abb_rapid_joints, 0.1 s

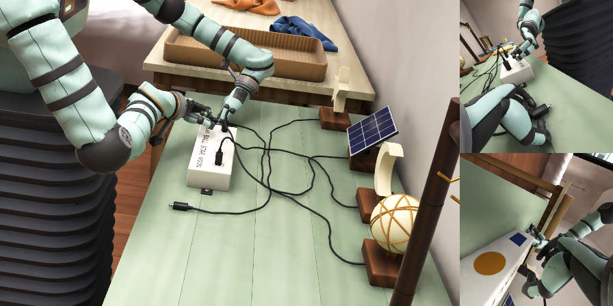R joints 39 12 -77 98 -19 -48 8, 387 158 68, 91 18 -38, -18 98 3, 15, tips 14 20 90, 14 60 91, 5 36 62. L joints 37 52 -43 66 139 -105 -43, 386 311 -2, -45 0 -89, 0 100 0, 17, tips 14 -19 90, 14 -60 91, 6 -36 62. Torso joints 244. Camera 440 -1141 605, -1 90 -43, 99 6 12
T_ROB_R: MoveAbsJ [39.3,12.3,-77.4,97.7,-19.1,-47.9,7.6], vmax, fine, tool0;
T_ROB_R: g_MoveTo 15.4;
T_ROB_R: Set_thumb [13.7,19.9,90.4];
T_ROB_R: Set_index [14.1,59.5,91.5];
T_ROB_R: Set_middle [5.3,36.4,62.1];
T_ROB_L: MoveAbsJ [36.8,52.1,-43.3,66.4,139.2,-104.8,-42.9], vmax, fine, tool0;
T_ROB_L: g_MoveTo 16.7;
T_ROB_L: Set_thumb [13.9,-18.8,89.9];
T_ROB_L: Set_index [14.0,-59.7,90.9];
T_ROB_L: Set_middle [5.5,-36.5,61.9];
Set_torso [244.4];

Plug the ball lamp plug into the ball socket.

T_ROB_R: MoveAbsJ [39.3,12.2,-77.4,97.6,-19.1,-47.9,7.6], vmax, fine, tool0;
T_ROB_R: g_MoveTo 15.5;
T_ROB_R: Set_thumb [13.1,20.1,90.3];
T_ROB_R: Set_index [14.3,59.6,91.3];
T_ROB_R: Set_middle [5.3,36.4,62.2];
T_ROB_L: MoveAbsJ [36.7,52.1,-43.2,66.3,139.2,-104.8,-43.1], vmax, fine, tool0;
T_ROB_L: g_MoveTo 12.2;
T_ROB_L: Set_thumb [13.9,-22.8,90.9];
T_ROB_L: Set_index [14.0,-55.7,91.9];
T_ROB_L: Set_middle [5.5,-36.5,62.0];
